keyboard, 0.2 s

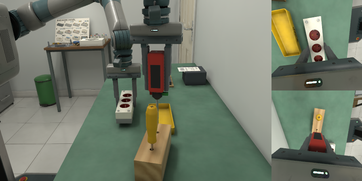R 50 221 583, 0 100 0, -96 0 27, 42. L -56 393 839, 0 100 0, -100 0 5, 58. Base. Camera 443, -2 37 93, 100 4 0

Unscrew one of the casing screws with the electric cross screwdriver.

R> a1 w2 q1 x10 L> f3 w1 x10
